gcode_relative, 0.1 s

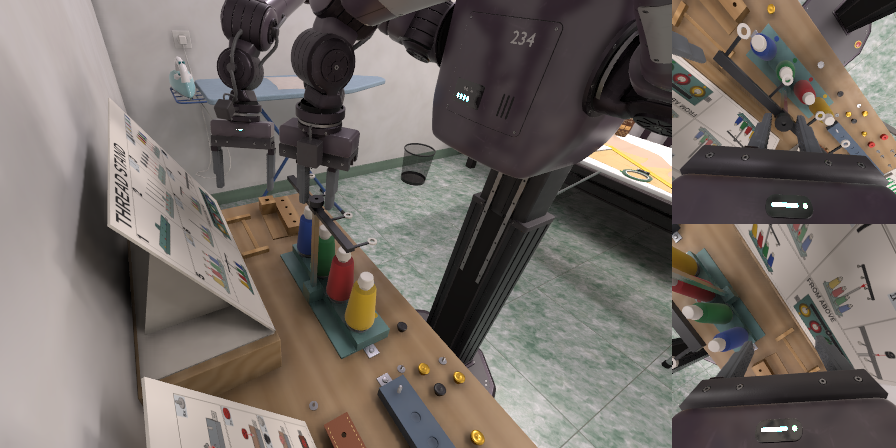R 503 -216 203, 13 23 -97, 87 -49 0, 89. L 430 -40 251, 0 0 -100, -65 76 0, 35. Base. Camera 640 365 539, -42 -68 -60, -87 48 7

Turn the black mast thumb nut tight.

T2 G91 G1 X0.0 Y0.0 Z0.0 A0.0 B0.0 C11.2 S34.5
